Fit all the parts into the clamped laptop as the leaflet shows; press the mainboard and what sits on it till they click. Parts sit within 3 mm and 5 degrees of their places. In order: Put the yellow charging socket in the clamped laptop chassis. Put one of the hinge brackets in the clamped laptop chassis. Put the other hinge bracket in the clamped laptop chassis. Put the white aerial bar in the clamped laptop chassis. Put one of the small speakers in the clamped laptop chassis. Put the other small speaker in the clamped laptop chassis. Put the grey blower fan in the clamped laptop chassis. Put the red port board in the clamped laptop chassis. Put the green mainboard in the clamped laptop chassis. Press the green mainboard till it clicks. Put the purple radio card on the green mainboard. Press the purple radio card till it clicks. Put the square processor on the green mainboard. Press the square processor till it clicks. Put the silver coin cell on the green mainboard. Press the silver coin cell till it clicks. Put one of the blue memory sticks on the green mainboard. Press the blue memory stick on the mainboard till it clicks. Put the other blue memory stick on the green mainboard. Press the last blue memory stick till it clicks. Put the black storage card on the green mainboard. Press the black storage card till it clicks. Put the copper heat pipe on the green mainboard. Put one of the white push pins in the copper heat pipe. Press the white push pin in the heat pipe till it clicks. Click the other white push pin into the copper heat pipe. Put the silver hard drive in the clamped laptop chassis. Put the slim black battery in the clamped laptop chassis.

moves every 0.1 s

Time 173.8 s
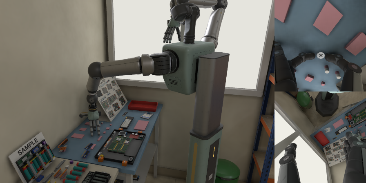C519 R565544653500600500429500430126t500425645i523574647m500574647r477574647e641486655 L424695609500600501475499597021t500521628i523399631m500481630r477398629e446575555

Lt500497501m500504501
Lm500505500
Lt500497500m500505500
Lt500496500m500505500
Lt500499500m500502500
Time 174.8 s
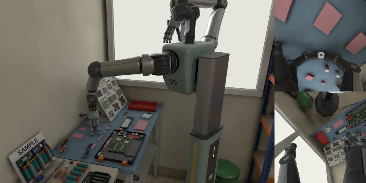C519 R565544653500600500429500430126t500425645i523574647m500574647r477574647e641486655 L424693609500600501475499597013t500518629i523403634m500487631r477404634e446574554

L501487500t500496498i500506505r500506505
L501482499t500495498i500507505m500507497r500507505
L500481499m500508496r500506504
L501487500
Li500505503r500505503
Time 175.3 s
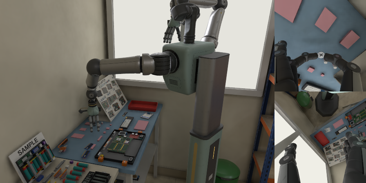C519 R566544653500600500429500430126t500425645i523574647m500574647r477574647e642486655 L424686609500600501475499597013t500518629i523411639m500487631r477412640e445570552

Li500506503r500505503
hold
Li500497498r500498498
Lr500495497
Li500495497
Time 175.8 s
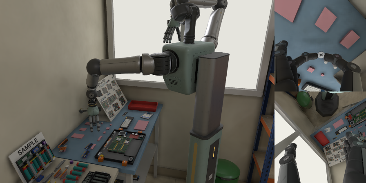C519 R565544653500600500429500430126t500425645i523574647m500574647r477574647e641486655 L424686609500600501475499597013t500518629i523412640m500487631r477412640e445570552

Li500495497r500495497
Li500495497r500495497
Li500495497r500495497
Li500495497
Lr500498499
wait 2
L508497494500503500500
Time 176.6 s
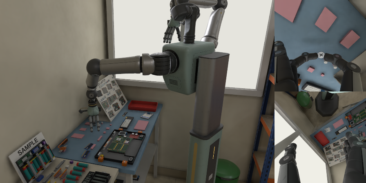C519 R565544653500600500429500430126t500425645i523574647m500574647r477574647e641486655 L424686609500600501475499597013t500518629i523405635m500487631r477405635e445570552

L516496489500506500500
L524497483500513501500
L532499479500520501500
L537500474499525501500e499501475
Re498499501 L541500471499529500500e499502474
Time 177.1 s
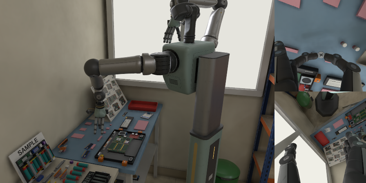C519 R565544653500600500429500430126t500425645i523574647m500574647r477574647e642486656 L440686598498600500509500600013t500518629i523405636m500487631r477404635e444568541

L543500471499530500500e500504473
L543500471499530500500e501505476
L543499471499530500500
L544500471499531500500e502505481
L543501471499530500500e504511482
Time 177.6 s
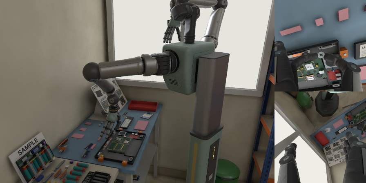C519 R565544653500600500429499430126t500425645i523574647m500574647r477574647e641486655 L464686583497600499562502579013t500518629i523405636m500487631r477404635e445570528

L541500472499529500500e503507486
L538499474499527500500e503507489
L534500477499524500500e504511490
L530501480499520500500e503511492
L525502483499517500500
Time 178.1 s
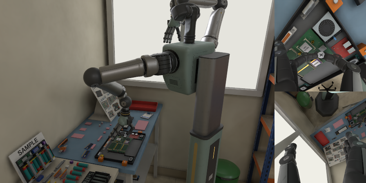C519 R565544653500600500429500430126t500425645i523574647m500574647r477574647e641486655 L482687571496600499590504543013t500518629i523405636m500487631r477404635e447575521

L516506489499511500500
L509509494499505500500
L504506498500502500500
hold
hold
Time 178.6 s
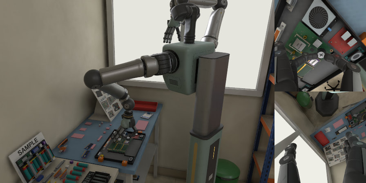C519 R565544653500600500429500430126t500425645i523574647m500574647r477574647e641486655 L485690569496600498593504536013t500518629i523405636m500487631r477404635e447578522

hold
L501502500500500501500
L501504500
L501504500500500501500
L501502500
L501501499
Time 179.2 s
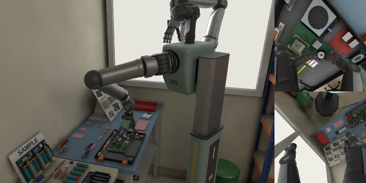C519 R565544653500600500429500430126t500425645i523574647m500574647r477574647e641486655 L485691569495600498593505536013t500518629i523405636m500487631r477404635e447579523

L501500499
hold
hold
Lt500497499m500504498r500499499
Lt500501500i500499500m500501500r500499500
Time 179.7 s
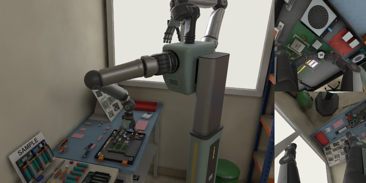C519 R565544653500600500429500430126t500425645i523574647m500574647r477574647e641486655 L485692569495600498593505536013t500518630i523405636m500487631r477404635e447579523

Lm500499500
Lt500501500r500501501
Lt500502500m500497500r500501500
Lt500504500i500496497m500493500r500496497
Lt500507500i500495496m500491500
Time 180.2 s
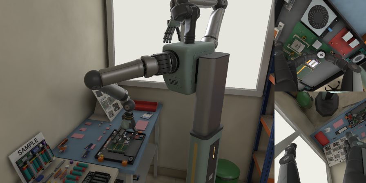C519 R565544653500600500429500430126t500425645i523574647m500574647r477574647e641486655 L485692569495600498593505536018t500520630i523404634m500484631r477405636e447579523

Lt500504500i500495496r500492493
Li500496497r500496497
Lr500496496
Li500499499r500496496
Li500499499r500497497
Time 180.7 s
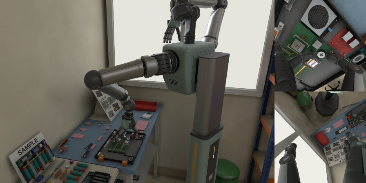C519 R565544653500600500429500430126t500425645i523574647m500574647r477574647e641486655 L485692569495600498593505536029t500524629i523399631m500477631r477399631e447579523

L501498500
L501497500i500498498
L501494500
L501490500
L501490500
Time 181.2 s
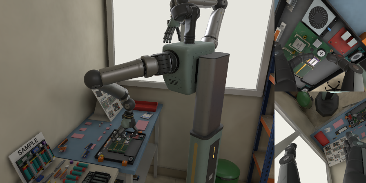C519 R565544653500600500429500430126t500425645i523574647m500574647r477574647e641486655 L485689569495600499593505536029t500524630i523399631m500477631r477398629e447578522

Li500497497
hold
hold
L501500499500500499500t500496500i500498498m500504500
L501501500501500498500t500495500m500505500
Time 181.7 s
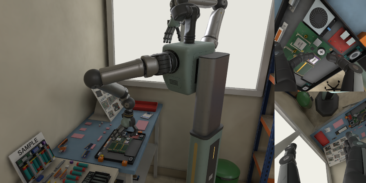C519 R565544653500600500429499430126t500425645i523574647m500574647r477574647e641486655 L485688569496600499593504536026t500523630i523400631m500479631r477398629e447577522

L501501500m500505500
L502501499501500498500t500496500m500505500
Lm500505500
L501501500500500498500t500497499m500505499
L501504500t500496499m500505500
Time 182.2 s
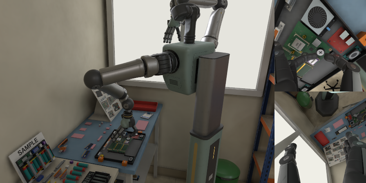C519 R565544653500600500429500430126t500425645i523574647m500574647r477574647e641486655 L486689569500600500593500536013t500518629i523400631m500487631r477398629e447577519

L501506500t500496499m500504500
L501505500t500496500
L501505500t500496500
L501511499t500500499m500502499
L501518499t500499499i500499499m500505498r500503503
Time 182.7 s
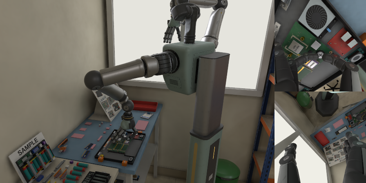C519 R566544653500600500429499430126t500425645i523574647m500574647r477574647e641486655 L486693569499600500593500536007t500514626i523400632m500489628r477398629e447578520

L501517498t500498499i500503502m500508497r500506505
Li500506505m500509500
Li500506505r500506505
Li500506505r500506505
L501512498i500503503m500508502r500504504
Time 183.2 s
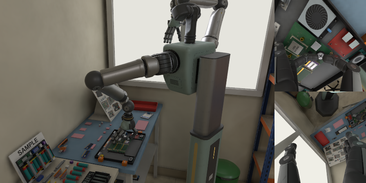C519 R566545653499600500429499430126t500425645i523574647m500574647r477574647e641486656 L486693569498600500593502536007t500514624i523404635m500489626r477399630e448579520

L501502498t500501504i500501500m500502503r500504503
L501492498501499499500t500509504i500499499m500492504r500501501
L499486497501493499500t500514504i500497498m500483503r500498498
L495483496500486499500t500513502i500493494m500484502r500497497
L492488493500474500500
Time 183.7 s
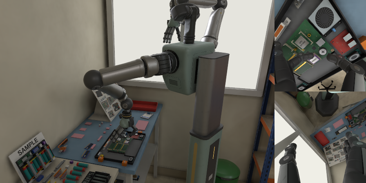C519 R565544653500600500429500430126t500425645i523574647m500574647r477574647e641486655 L484688568500600500587500549033t500526629i523400632m500475631r477399630e448577516

L488494491500464501500e504493483
L486497491500460500500r500499499e504492483
L485499492501460500500
L486500491500459500500
L486500490500459501500
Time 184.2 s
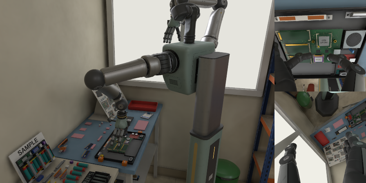C519 R565544653500600500429500430126t500425645i523574647m500574647r477574647e641486655 L476687563499600500530500596038t500529629i523398629m500473631r477398629e451574506

L486499490500460501500
L486499490500460501500
L486499491500459500500
L486500491501459500500
L486500491501459501500
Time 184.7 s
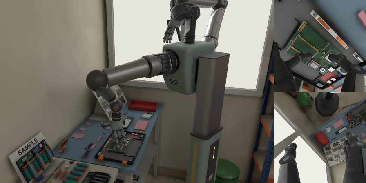C519 R565544653500600500429500430126t500425645i523574647m500574647r477574647e641486655 L468687557499600500455499590038t500529629i523398629m500473631r477398629e455572498

L486499491500460501500
L486499491500459500500
L487500491501459500500
L486500491501460501500
L486499491500460501500
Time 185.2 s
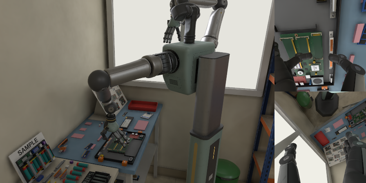C519 R565544653500600500429500430126t500425645i523574647m500574647r477574647e641486655 L460687552498600500406498534038t500529629i523398629m500473631r477398629e458571492

L487499491500459500500
L486499491501460500500
L486499491501460501500
L486499491501459501500
L487499491501459500500
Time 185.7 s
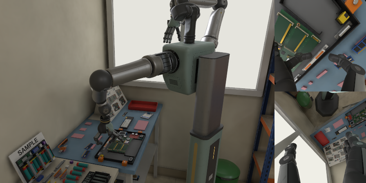C519 R565544653500600500429500430126t500425645i523574647m500574647r477574647e641486655 L452687547498600501409498459038t500529629i523398629m500473631r477398629e461570489

L486499490501459500500
L486499491501459500500
L486499491501459500500
L487499491501460500500
L486499491501460501500
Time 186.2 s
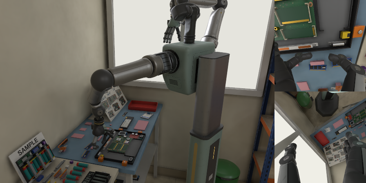C519 R565544653500600500429500430126t500425645i523574647m500574647r477574647e641486655 L444687542498600501463500407038t500529629i523398629m500473631r477398629e463568486

L486499491501460501500
L486499491501460500500
L487499491501460500500
L487499491501459500500
L486499491501459500500
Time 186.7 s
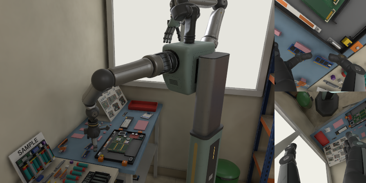C519 R565544653500600500429500430126t500425645i523574647m500574647r477574647e641486655 L436687537497600501537502407038t500529629i523398629m500473631r477398629e464568485

L486499491501459500500
L487499490501460500500
L487499490501459500500
L486500491501459501500
L487502492501461501500
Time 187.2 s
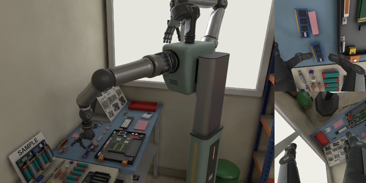C519 R565544653500600500429500430126t500425645i523574647m500574647r477574647e641486656 L428687532496600501591504458038t500529629i523398629m500473631r477398629e464567484

L490505493501470500500
L494507496501482500500
L498505499501491501500
hold
hold
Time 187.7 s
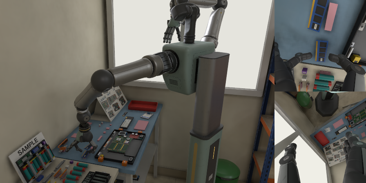C519 R565544653500600500429500430126t500425645i523574647m500574647r477574647e641486656 L425690530496600502598504482038t500529629i523398629m500473631r477398629e463568485

hold
hold
R502500500 L501504500499501500500
L501508500499501499500
L502507500
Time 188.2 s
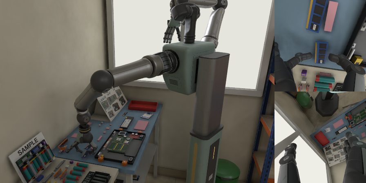C519 R565544653500600500429500430126t500425645i523574647m500574647r477574647e641486656 L425692530497600501598503481038t500529629i523398629m500473631r477398629e462569487

L501504500
L502502500
L502500500
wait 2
Lt500497500m500502500
Lt500493500m500505500
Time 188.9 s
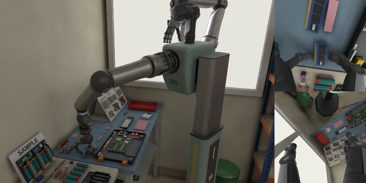C519 R565544653500600500429500430126t500425645i523574647m500574647r477574647e641486656 L425693530497600501598503481037t500529629i523398629m500473631r477398629e462570487

Lt500494500
Lm500505500
Lt500498500m500505500
Lt500498500m500505500
Lt500497500m500502500
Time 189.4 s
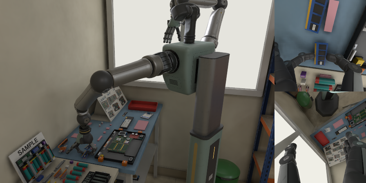C519 R565544653500600500429500430126t500425645i523574647m500574647r477574647e641486656 L425693530497600501598503481025t500523630i523398629m500480631r477398629e462570487

Lt500500499i500501501m500502499r500501501
Lt500499498i500504504m500505497r500503503
Li500506505r500505504
Lt500497498i500506505m500506498r500506505
L501498500i500506505r500506505
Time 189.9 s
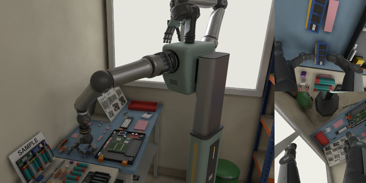C519 R565544653500600500429500430126t500425645i523574647m500574647r477574647e641486656 L425693530497600501598503481024t500523628i523403634m500481630r477403634e462570487

L501495500t500496499i500506505m500506498r500506505
L501492500t500496499i500507505m500507498r500507505
L501489500t500495499i500504503r500507504
L501486500r500507504
L501485500i500502501r500507504
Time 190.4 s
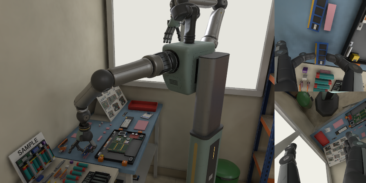C519 R565544653500600500429500430126t500425645i523574647m500574647r477574647e641486656 L425688530497600501598503481023t500522629i523409639m500482631r477413640e463568485

L501490500i500501501m500508496r500507504
Lr500507504
Li500502501
L501499500i500501501r500503501
Li500498499r500496498
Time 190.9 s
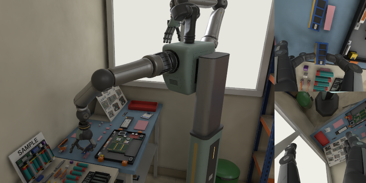C519 R565544653500600500429500430126t500425645i523574647m500574647r477574647e641486656 L425687530497600501598503481023t500522629i523411640m500482631r477421645e464568485

hold
Lr500495497
Li500498499r500495497
Lr500495497
Lr500495497
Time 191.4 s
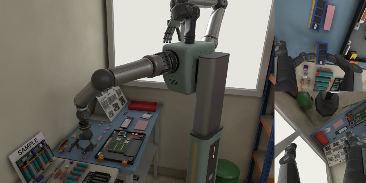C519 R565544653500600500429500430126t500425645i523574647m500574647r477574647e641486656 L425687530497600501598503481023t500522629i523409638m500482631r477413640e464568485

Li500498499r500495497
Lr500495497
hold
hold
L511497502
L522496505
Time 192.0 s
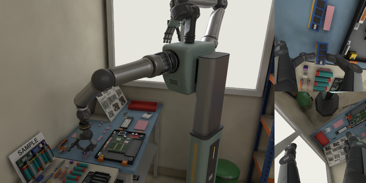C519 R565544653500600500429500430126t500425645i523574647m500574647r477574647e641486656 L427687531497600501598503481023t500522629i523409638m500482631r477407637e464567484

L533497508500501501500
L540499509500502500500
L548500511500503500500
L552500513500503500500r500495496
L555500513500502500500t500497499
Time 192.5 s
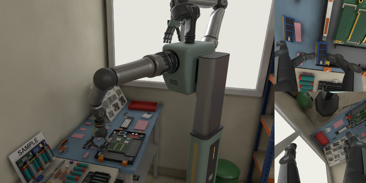C519 R565544653500600500429500430126t500425645i523574647m500574647r477574647e641486656 L448687536496600501597504477023t500522629i523409638m500482631r477406636e466566481

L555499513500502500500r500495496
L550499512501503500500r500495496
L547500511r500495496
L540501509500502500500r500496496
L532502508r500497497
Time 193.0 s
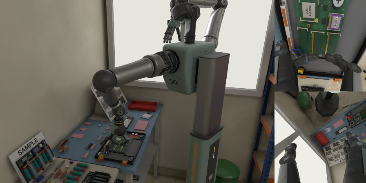C519 R565544653500600500429500430126t500425645i523574647m500574647r477574647e641486656 L474687543496600501596504474012t500519628i523409639m500489627r477399630e465569483

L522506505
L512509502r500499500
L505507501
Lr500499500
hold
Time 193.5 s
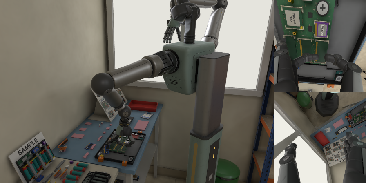C519 R565544653500600500429500430126t500425645i523574647m500574647r477574647e641486656 L480690545496600501596504473012t500519628i523409639m500489627r477397628e463573487

Lr500498498
L499498499t500500501i500491493m500493504r500501500
L492495498t500503501m500490504
L483491496t500507501m500488503r500500499
L472488493500501499500t500510502i500496496m500488501r500496497
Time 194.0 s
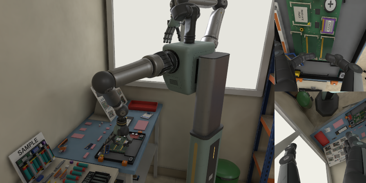C519 R565544653500600500429500430126t500425645i523574647m500574647r477574647e641486656 L475688543496600501596504473026t500523629i523401632m500479631r477401632e464570485

L463488490t500508501i500496497m500492500r500496496
L456487488r500497497
L451485488500500499500t500502499r500499499
L449485487
L449485487499499499500
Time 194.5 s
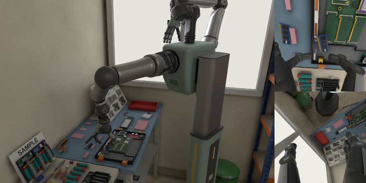C519 R565544653500600500429500430126t500425645i523574647m500574647r477574647e641486656 L449681536498600501596502472038t500529629i523398629m500473631r477397629e468563479

L452486488
L457487490
L464489491500500500500
L471491493
L479495495
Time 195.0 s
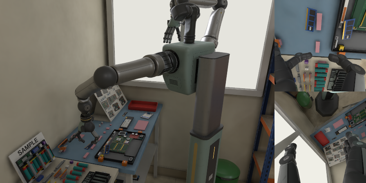C519 R565544653500600500429500430126t500425645i523574647m500574647r477574647e641486656 L428675531500600501596501473038t500529629i523398629m500473631r477397629e467563480

L486499496499500500500
L494501498
L499500500
L501499500
hold
L503499500
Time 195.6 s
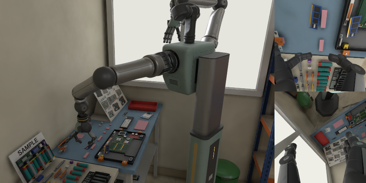C519 R565544653500600500429500430126t500425645i523574647m500574647r477574647e641486656 L426675530500600500596500473038t500529629i523398629m500473631r477397629e466564482

L510501503502499500500
L519504507503497500500
L529506510506494500500
L536508512509491500500
L540509513511489499500
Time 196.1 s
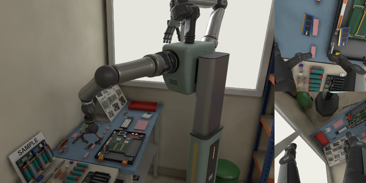C519 R565544653500600500429500430126t500425645i523574647m500574647r477574647e641486656 L436678535500600509598502481038t500529629i523398629m500473631r477397629e469562478

L540509513512488499500
L535508511511490499500
L529507510509492499500
L521507508506495499500
L513507505504497499500
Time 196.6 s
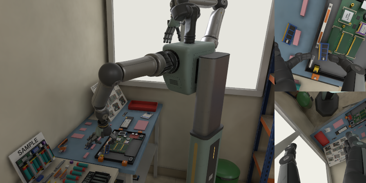C519 R565544653500600500429500430126t500425645i523574647m500574647r477574647e641486656 L453683541498597525600502498038t500529629i523398629m500473631r477397629e473559475

L508505502
hold
hold
hold
L501509499499500500500
